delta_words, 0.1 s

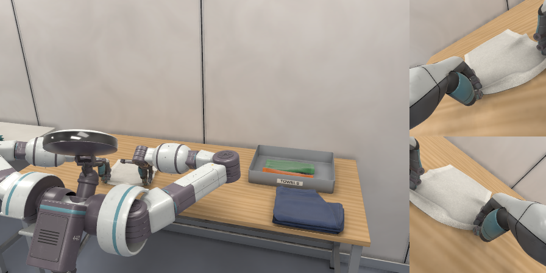R -335 977 1667, -4 100 4, 12 -3 99, 1, tips 23 50 151, 29 72 154, 6 71 153. L -561 976 1698, 7 100 4, -12 5 -99, 3, tips 23 -49 151, 30 -72 153, 6 -73 153. Base. Camera 1799, -1 40 92, 100 2 0

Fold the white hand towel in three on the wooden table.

R up 1 close 1t500511497i500491497m500497500 L close 3t500490497i500508498m500504499 B500500500
